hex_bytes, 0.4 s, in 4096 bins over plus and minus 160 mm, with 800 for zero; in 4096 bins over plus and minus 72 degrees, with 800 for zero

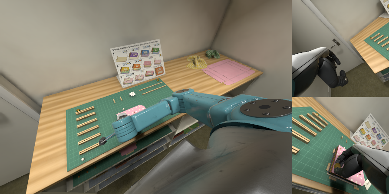R -112 513 254, 0 100 0, -26 0 96, 11, tips 15 33 124, 24 59 126, 6 59 125. L -516 164 -87, 0 100 0, 60 0 -80, 13, tips 17 -27 107, 17 -67 108, 6 -44 74. Base. Head -37 47. Camera 571, 0 73 68, 100 0 0

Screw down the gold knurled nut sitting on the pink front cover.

8038057F780080468CDB47E573E83780E86D826805866829800800800800800800DCD800800800800800800800800800800800800800800
